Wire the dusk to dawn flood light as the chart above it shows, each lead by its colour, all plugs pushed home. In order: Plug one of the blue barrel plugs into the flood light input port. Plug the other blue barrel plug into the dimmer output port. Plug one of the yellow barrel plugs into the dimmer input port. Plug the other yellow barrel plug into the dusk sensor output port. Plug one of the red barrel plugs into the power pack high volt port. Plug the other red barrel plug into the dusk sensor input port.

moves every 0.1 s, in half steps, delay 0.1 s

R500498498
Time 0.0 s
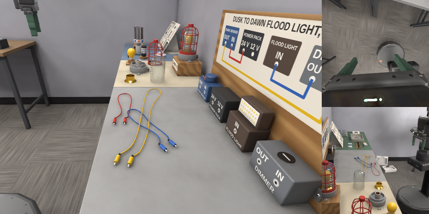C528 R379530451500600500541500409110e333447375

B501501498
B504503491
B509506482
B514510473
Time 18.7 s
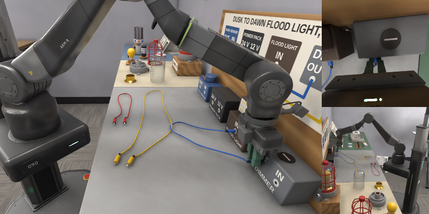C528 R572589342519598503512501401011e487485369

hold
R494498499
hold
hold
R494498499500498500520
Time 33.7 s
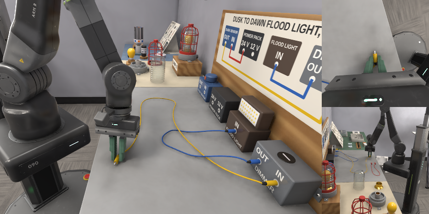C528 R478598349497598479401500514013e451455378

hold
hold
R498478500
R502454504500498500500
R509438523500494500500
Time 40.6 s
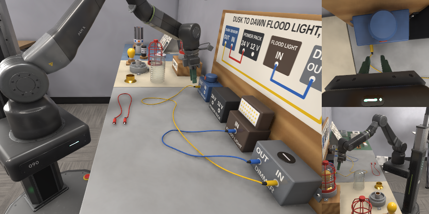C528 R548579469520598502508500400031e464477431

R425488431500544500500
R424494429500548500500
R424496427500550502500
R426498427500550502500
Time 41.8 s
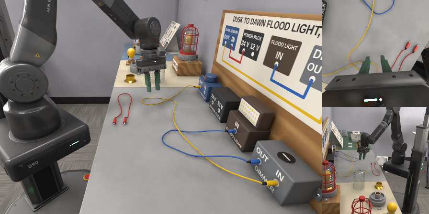C528 R499576422511598483415501447031e434452406

R426504429500548502500
R425512431500542500500
R433528436500530500500
R446542447500518500500
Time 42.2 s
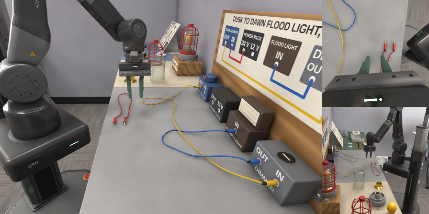C528 R482577406504598480402500481031e426448399

R469546470
R489540489
R498522498
hold
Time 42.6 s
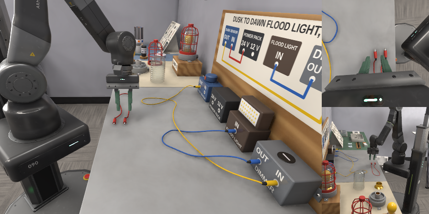C528 R475587399503598480401500489031e430449400

R500500500500500500500
hold
R500502500
R500514500
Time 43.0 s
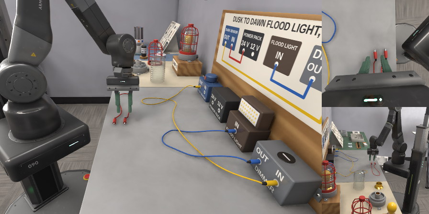C528 R475588399502598479401500489031e431449401

R498530500500498500500
R498536500
R500536500500498500500
R500530498
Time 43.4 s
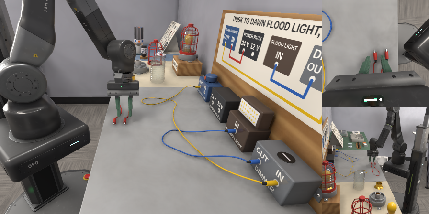C528 R475593400503598479401500488031e436452405

R498520498
R498510500
hold
hold
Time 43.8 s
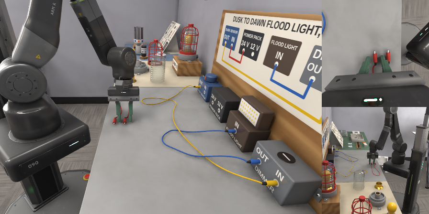C528 R475598399502598479401500487031e442455408

R500500498500500500470
hold
hold
hold
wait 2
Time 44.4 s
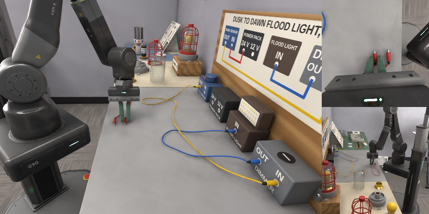C528 R475598400502598479401500487011e442455408

hold
hold
R498478500
R502456500500498500500
R521442506500488500500
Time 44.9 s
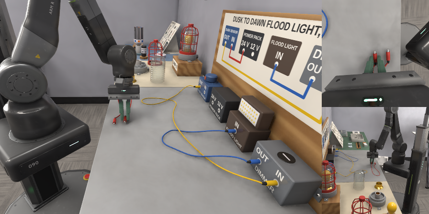C528 R475595400503598479401500487011e440454407

R545438515500474500500
R568452526500458502500
R583474532500446500500
R593490533500442500500
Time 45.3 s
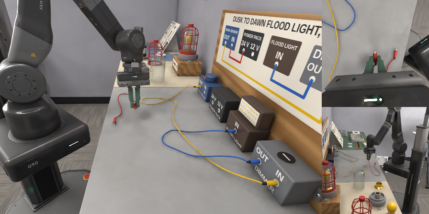C528 R484584403506598481405500468011e432450401

R593498533500440500500
R593502535500440498500
R593504535500440498500
R591504535502440500500
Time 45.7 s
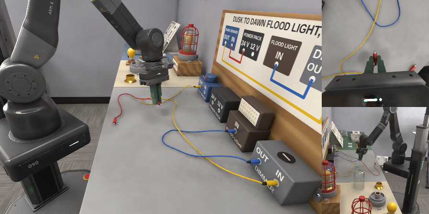C528 R505583411514598485429499429011e442454405

R591504535502440500500
R591504535500440498500
R591506535500440498500
R593506533500442500500
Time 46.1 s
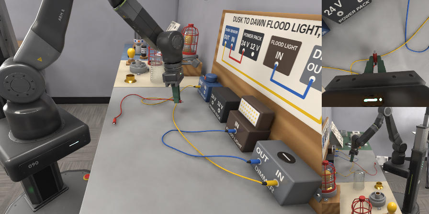C528 R528585420519598494474499403011e453460409

R591508531500446500500
R585514528500460498500
R578520521500476498500
R561516513500488500500
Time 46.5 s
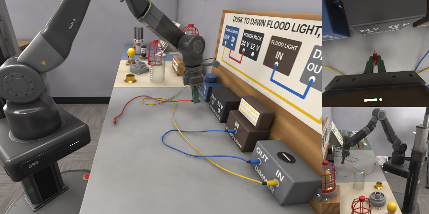C528 R548588427520598501509499400011e466469412

R542508507
R520500500
R504498498
hold
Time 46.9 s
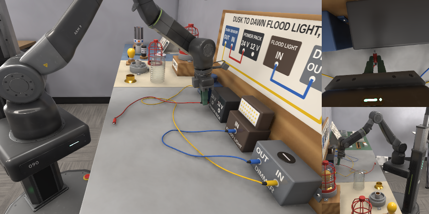C528 R557590428520598502512499401011e473476413

hold
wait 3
R506498501502500498500
R514498504
R516500502
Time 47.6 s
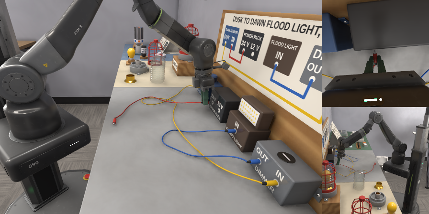C528 R558590429520598503512500401011e473476413

R516500502
R518498502
R522500502
R520500502
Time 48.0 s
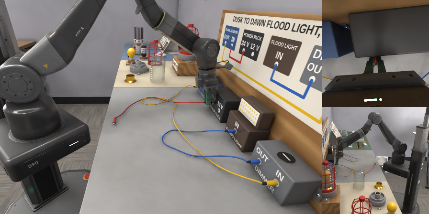C528 R561590429519598502512500401011e475478413

hold
R502500500
R496500500
hold
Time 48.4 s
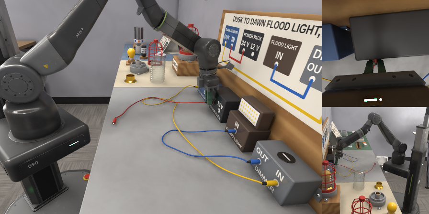C528 R562590429520598502512500401011e476479413

hold
R496498500500500500520
hold
hold
hold
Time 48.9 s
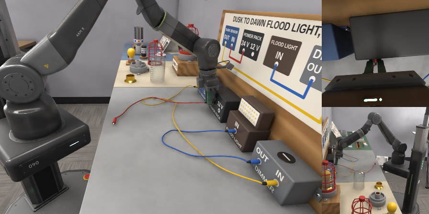C528 R562590429520598503512500401014e475478413

hold
hold
R492478497
R480456496
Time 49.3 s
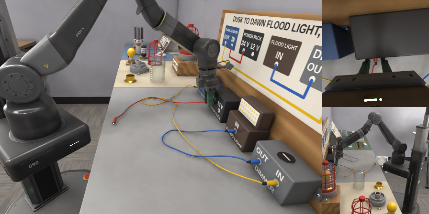C528 R561589429520598503512500401031e475478413

R455444489500506500500
R432446480500514500500
R414460474500530500500
R403476471500546500500
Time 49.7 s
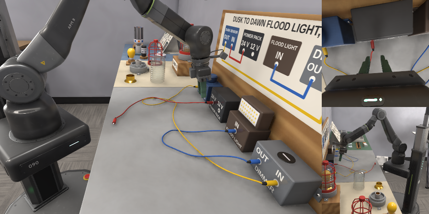C528 R550578426521598501504500400031e466469410

R399488468500552500500
R399494468500556502500
R401498469500558502500
R401500467500558500500
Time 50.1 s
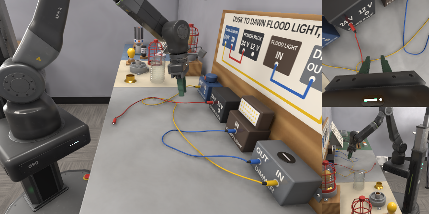C528 R531576420520598494469501405031e451458407

R399498466500556500500
R399498468500556500500
R399500466500558500500
R399500466500558502500
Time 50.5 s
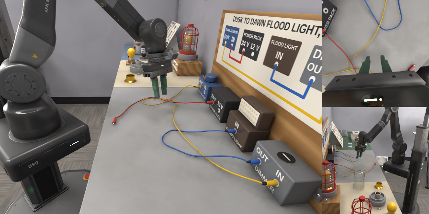C528 R506576412515598485427501431031e438452403

R401500467500558502500
R401500469500558502500
R399504466500556500500
R401512467500552500500
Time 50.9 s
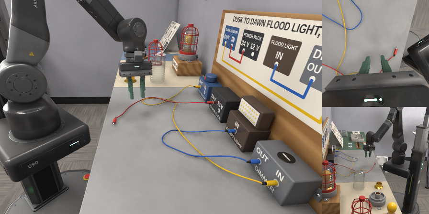C528 R486576406508598481407500465031e426448398

R413528472500538502500
R428542478500522502500
R457546485500510502500
R485540494
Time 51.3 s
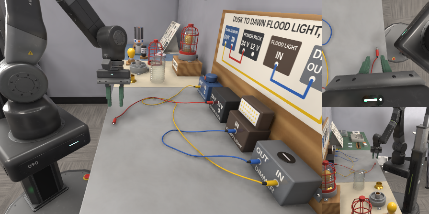C528 R466583399502598479400500494031e420446396

R498524500
hold
hold
hold
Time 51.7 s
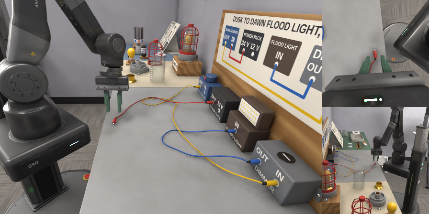C528 R465588399501598479400500494031e425448400

R500500498
R500502498
R500516498
R498530496
R500536496500502498500
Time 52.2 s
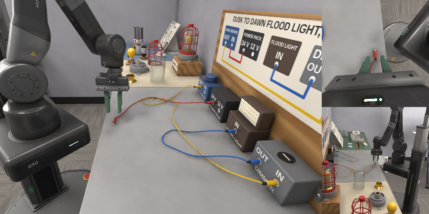C528 R465589399501598479400500494031e427449401

R500536496
R498530496502500500500
R498520496
R500510498
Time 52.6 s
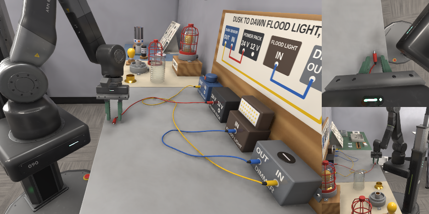C528 R465596398501598479400500495031e436452407

hold
hold
R498500498500500500470
hold
hold
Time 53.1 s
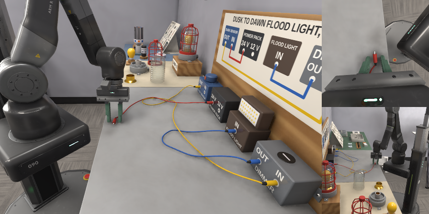C528 R465598398501598480400500495031e438453408

hold
hold
hold
hold
hold
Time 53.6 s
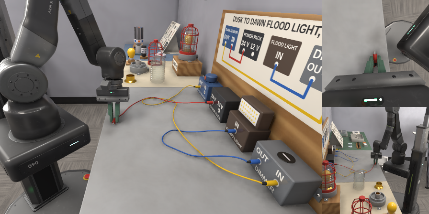C528 R465598398501598480400500495010e437453408

hold
hold
R500500498
R502500498
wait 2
R500478498
R504454502500498500500
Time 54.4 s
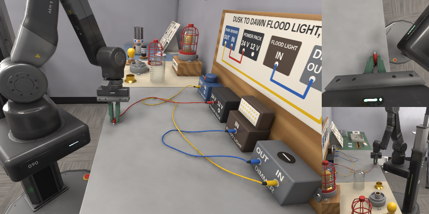C528 R465598398501598479400500495010e438453408

R522438517500488500500
R547436532500476500500
R567454546500464500500
R580476557500452500500
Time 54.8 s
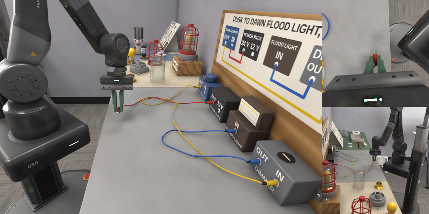C528 R469588401503598480401500488010e426448400

R585494562500446500500
R588500560500446500500
R588502560500446498500
R586504560502444498500
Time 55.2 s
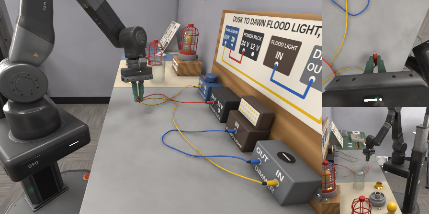C528 R487583414509598482412500453010e433451406

R584504560502444500500
R586504560502446500500
R585502562502446498500
R585502562500446498500
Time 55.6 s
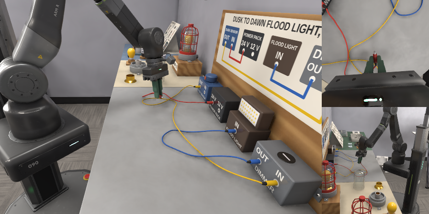C528 R509584429516598489443500418010e444457413

R586504560500444500500
R584504560502444500500
R586504558502448500500
R586508556500452500500
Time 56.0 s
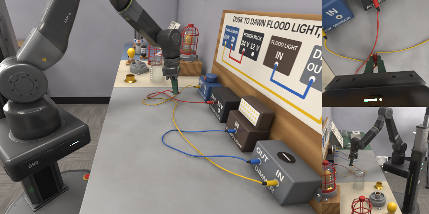C528 R528585443519598497482500402010e454465419

R585516548500462498500
R580518537500476498500
R564514521
R545510509
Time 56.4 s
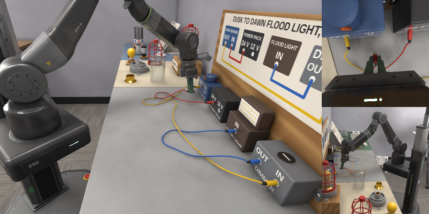C528 R547588454519598502511500401010e467476425

R522504502
hold
hold
hold
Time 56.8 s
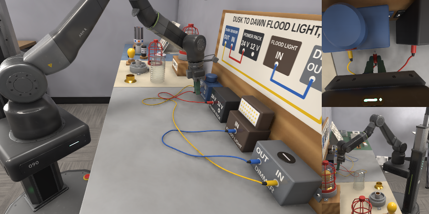C528 R554590456519598502512500401010e471481427

R500498498
hold
hold
R498498500
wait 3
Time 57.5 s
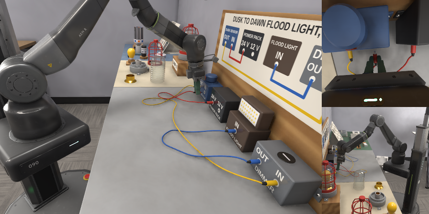C528 R554590456519598502511500401010e471481427

hold
hold
R498496500
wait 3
R506498501502498500500
R512498501
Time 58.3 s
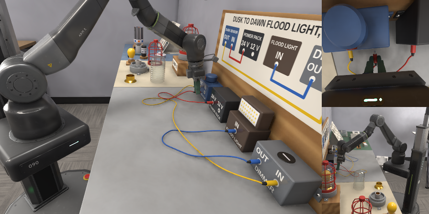C528 R554590456519598502512500401010e471481427

R516498502
R518498502
R518498502
R520498502
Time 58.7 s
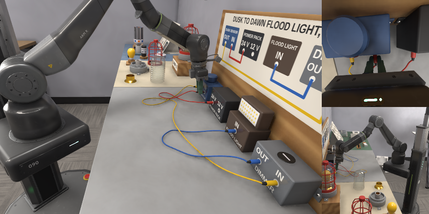C528 R557590456518598503512500401010e473483427

R520498502
hold
R502498500
R496498500
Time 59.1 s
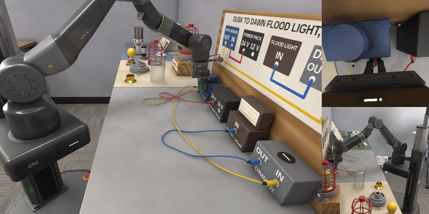C528 R559590457518598503512500401010e474485427

R494498499
hold
hold
R496496498500500500520
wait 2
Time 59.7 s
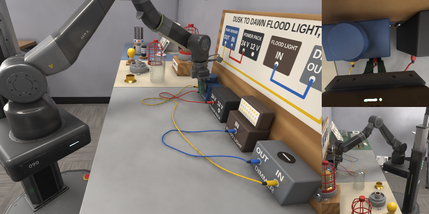C528 R559590457520598503512501401010e473483427

hold
R496498500
hold
R496490500
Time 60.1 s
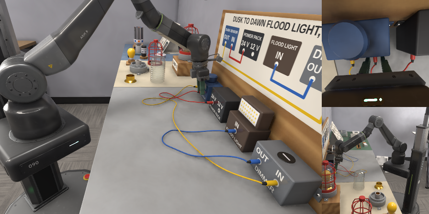C528 R558589456519598503512501401030e473483427

R492472499
R482452498
R468434494
R455428493500500500511
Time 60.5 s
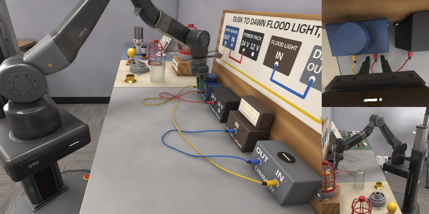C528 R557586457519598503512501401030e470480426

R442430493
R434436493500500500520
R429440490
R427448490500500502508
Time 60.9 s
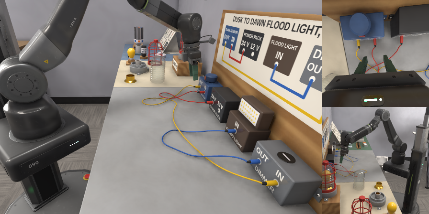C528 R547570455520598503512501401047e458467420

R426456492
R438464493
R455474493
R474486495
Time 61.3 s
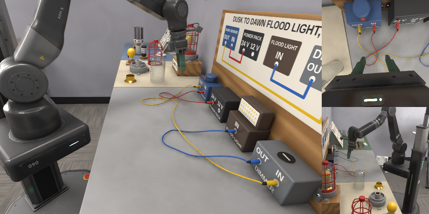C528 R529559453520598503512501401058e445458415

R490494497
hold
hold
hold
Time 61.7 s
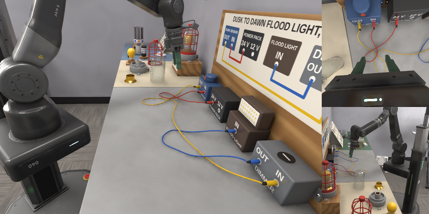C528 R526557453519598503512501401058e442456413

hold
hold
hold
hold
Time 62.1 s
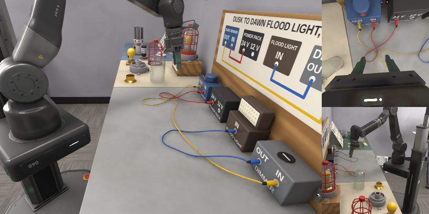C528 R526557453519598503512501401058e442456413

hold
hold
hold
hold
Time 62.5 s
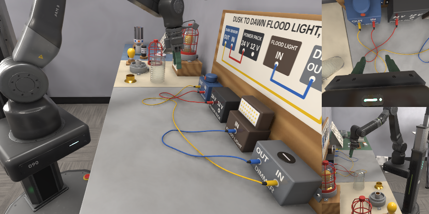C528 R526557453519598503512501401058e442456413

done
